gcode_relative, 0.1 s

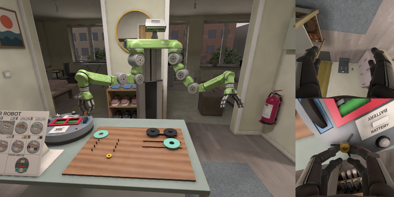R 253 -631 96, 0 -1 -100, -63 -78 0, 22, tips 18 -18 148, 18 20 148, -18 14 147, -18 -14 147. L 550 454 73, 41 -14 -90, 32 95 0, 126, tips 18 74 147, 18 -74 147, -18 -74 147, -18 74 147. Base. Camera 1327 -557 506, -89 33 -31, 35 94 -1

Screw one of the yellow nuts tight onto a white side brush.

T1 G91 G1 X0.0 Y0.0 Z0.0 A0.0 B0.0 C0.0 S6.8
T1 M100 (thumb) 0.0 2.8 -1.2
T1 M100 (index) 0.0 -4.1 -1.6
T1 M100 (middle) 0.0 -3.9 -1.7
T1 M100 (ring) 0.0 4.3 -1.7
